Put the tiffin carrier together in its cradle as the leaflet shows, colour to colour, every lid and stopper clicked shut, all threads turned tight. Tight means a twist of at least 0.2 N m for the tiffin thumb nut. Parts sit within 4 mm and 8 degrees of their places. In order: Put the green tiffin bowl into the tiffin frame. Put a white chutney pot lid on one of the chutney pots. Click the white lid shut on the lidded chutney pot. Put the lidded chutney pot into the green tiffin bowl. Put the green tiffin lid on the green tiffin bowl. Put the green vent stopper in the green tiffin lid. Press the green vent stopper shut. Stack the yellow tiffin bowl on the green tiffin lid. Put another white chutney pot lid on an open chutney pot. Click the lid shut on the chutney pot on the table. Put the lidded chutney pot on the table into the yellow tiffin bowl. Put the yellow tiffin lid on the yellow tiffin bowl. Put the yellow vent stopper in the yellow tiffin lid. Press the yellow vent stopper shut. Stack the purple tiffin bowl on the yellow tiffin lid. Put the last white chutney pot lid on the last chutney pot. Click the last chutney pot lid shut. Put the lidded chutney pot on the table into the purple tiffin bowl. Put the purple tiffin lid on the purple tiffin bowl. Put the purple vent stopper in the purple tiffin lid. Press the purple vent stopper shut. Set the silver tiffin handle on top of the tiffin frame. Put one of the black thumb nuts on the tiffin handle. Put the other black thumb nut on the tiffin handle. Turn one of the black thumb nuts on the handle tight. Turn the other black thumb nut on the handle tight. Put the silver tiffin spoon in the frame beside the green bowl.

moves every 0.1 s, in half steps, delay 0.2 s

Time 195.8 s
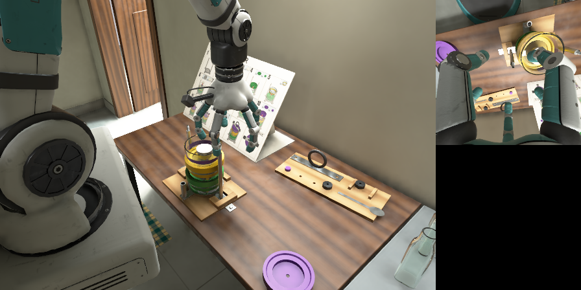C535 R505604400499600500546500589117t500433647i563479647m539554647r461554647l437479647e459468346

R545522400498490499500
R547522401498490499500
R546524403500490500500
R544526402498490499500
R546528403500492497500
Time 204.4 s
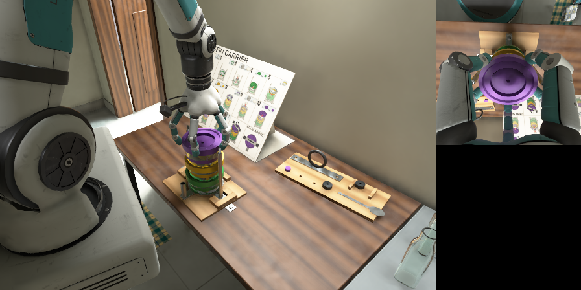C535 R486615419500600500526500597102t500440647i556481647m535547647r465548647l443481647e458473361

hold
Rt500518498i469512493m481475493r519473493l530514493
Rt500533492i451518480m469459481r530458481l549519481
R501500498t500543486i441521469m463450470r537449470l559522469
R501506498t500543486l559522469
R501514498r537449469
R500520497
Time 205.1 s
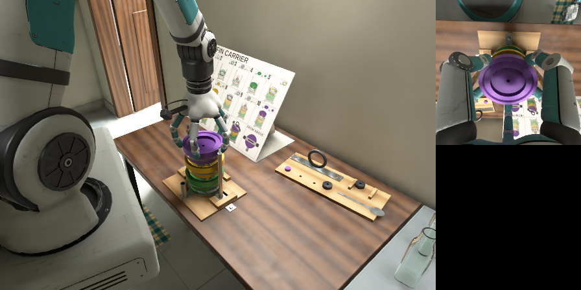C535 R486615419500600500526500597100t500442646i555482646m534547646r466548646l445481646e458473362

R500524497t500542486i442519470r536449470l559520470
R501530498
R501534498
hold
hold
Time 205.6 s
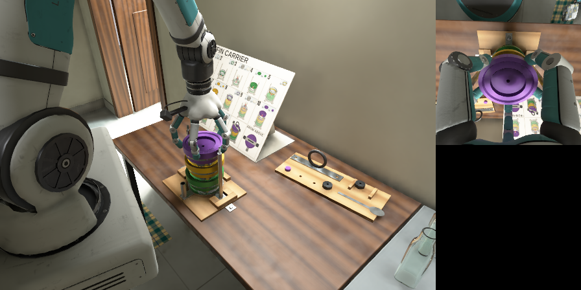C535 R486616419500600500526500597100t500442646i555482646m534546646r466547646l445481646e458474362

hold
R500518497t500523496i466511492m479472492r521471492l534512492
R500504497t500501500i500500501m500500501r500500501l500500501
R500502497t500499500
Ri501500500m501500500r500501500l499500500
Rt500501500
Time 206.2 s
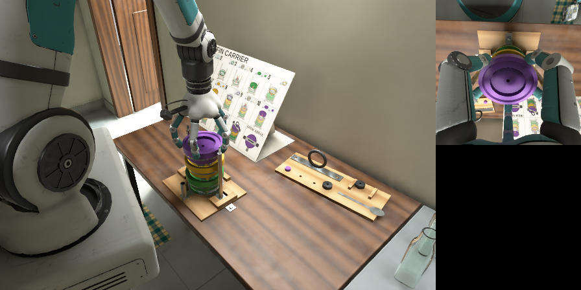C535 R486616419500600500526500597104t500439646i557481647m535548647r464549647l443480647e458474362

Rt500500499m500500499
Rt500496500i503499500m502503500r498503500l497499500
R501498498t500493500i507498500m504507500r496506500l494499500
R500484497t500493501i508498500m505507500r496506500l493499500
R500462497t500497501i504499500m502504500r498503500l496500500
R500438497t500500501i501500500m500501500l499500500
R500424497t500502500i499501500m499499500r500499500
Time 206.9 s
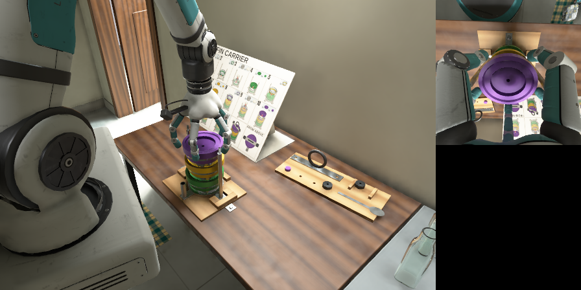C535 R486612419500600500526500597120t500432646i564479647m540555646r461555647l436479647e457472359

R500432497
R500450497
R498472499
hold
hold
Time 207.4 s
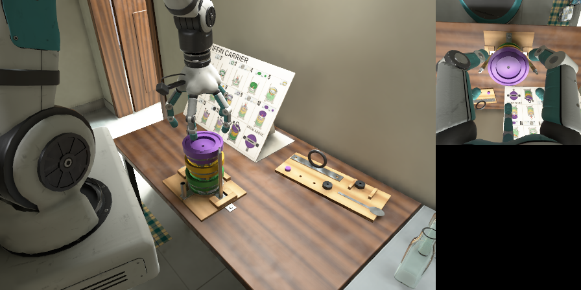C535 R486598419500600500526500597117t500434646i564479647m539554646r460554647l436479647e452468350

hold
hold
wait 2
R520504501t500503500i496501500m498496500r502497500l504501500
R542510506t500506500i493502500m496494500r504494500l507502500
R567518513t500509500i490503500m494491500r506492500l510503500
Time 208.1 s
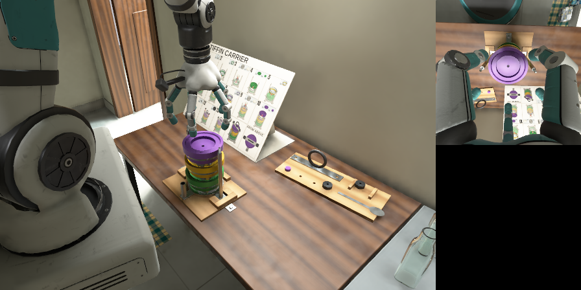C535 R488598419500600500526500597116t500434646i563480647m539554646r461554647l436479646e453468351

R587524517500502500500t500509500i489504500m493491500r507491500l511504500
R599528518t500507500i489504500m493490500r507491500l511504500
R601528518t500505500i489504500m493490500r507490500l511504500
R601526518t500507500i489504500m493490500r507490500l511504500
R601526518t500509500i489504500m493491500r507490500l511504500
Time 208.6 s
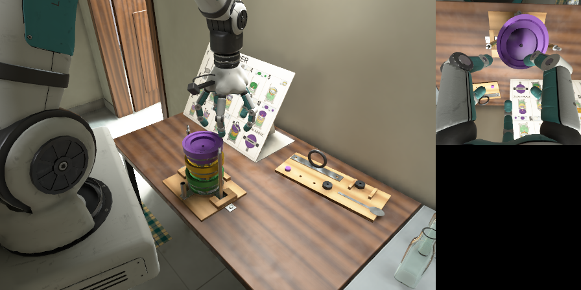C535 R511605424499600499527501596088t500445646i548484647m530541646r470542647l451484647e466476361

R601528518500502497500t500511500i489503500m493491500r507490500l511504500
R599532518t500511500i488503500m493491500r507490500l511504500
R591544518t500511500i488503500m493491500r507490500l511504500
R583558516t500511500i488504500m493491500r507490500l512503500
R564574511501502498500t500511500i489504500m493490500r507490500l512503500
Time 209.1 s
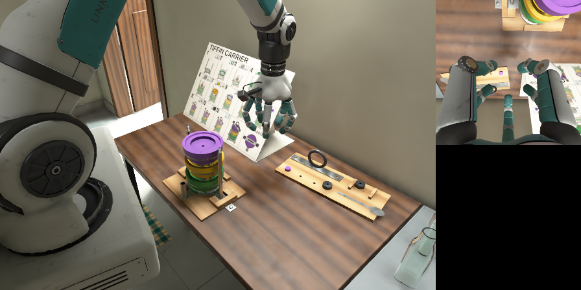C535 R538614430499600499528501596056t500460646i532489647m520528646r480527647l467490647e483490371

R543582507t500512500i495502500m494491500r504496500l511503500
R522570502t500512500i495502500m497496500r504495500l505502500
R507550501t500503500i497501499m499498499r502498499l502501499
R500526497t500509496i482506492m491487492r511484492l516505492
Rt500501500i498501500m499499500r501498500l502501500
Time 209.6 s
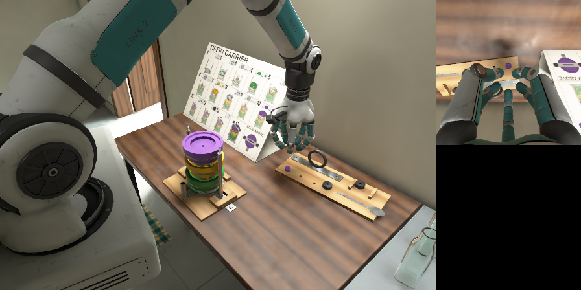C535 R549633432500600499529501596029t500477647i522493647m513518647r487518647l479493647e493505377

Rt500505498i495502497m497496497r504495497l505502497
R498496499t500515492i483506488m489485489r511485488l518506488
Rt500500501i504499502m503503502r497504502l496499502
Rt500502500i496501499m498497499r502497499l504501499
Rt500493505i511497506m506508505r494509505l489498506
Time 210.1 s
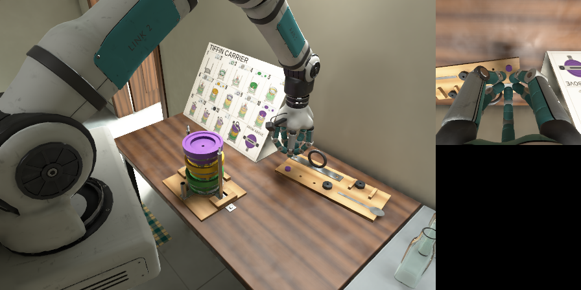C535 R549634432500600499529501596006t500486642i509497640m506508641r494508641l491496640e493505378

hold
hold
Rm502503502
Rr499501501
hold
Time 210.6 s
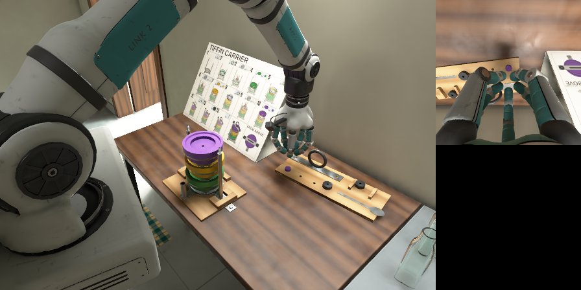C535 R549634432500600499529501596024t500480647i519494646m512516646r489516646l481494647e493505378

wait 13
R500516497
R498536499
R498556499
R498562499
R498552496
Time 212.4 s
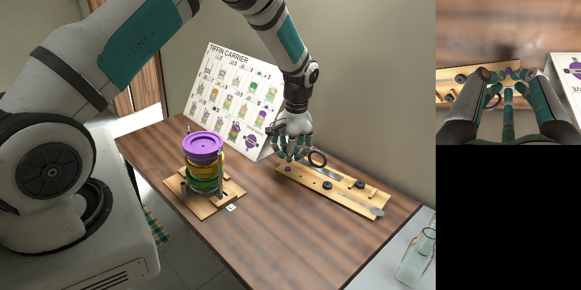C535 R549641432500600499529501596025t500479647i520493646m512517647r488517647l481494647e495510380

R500534497503500500500
R500516497
hold
hold
Rt500504500i497501500m498497500r502497500l504501500
